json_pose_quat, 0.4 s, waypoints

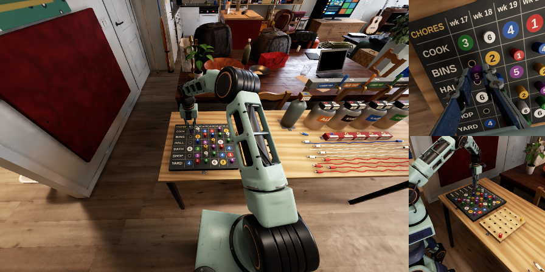R 572 299 895, 0 -1 -100, 15 -99 1, 21. Base. Camera -4 145 1535, 64 8 -77, 12 -99 0
{"arm": {"position": [0.572, 0.299, 0.895], "rotation": [0.005, 0.997, 0.074, -0.002], "gripper": 0.021}, "base": [0.000, 0.000, 0.000]}

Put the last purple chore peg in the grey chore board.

{"arm": {"position": [0.573, 0.309, 0.872], "rotation": [0.003, 0.997, 0.074, 0.000], "gripper": 0.012}}
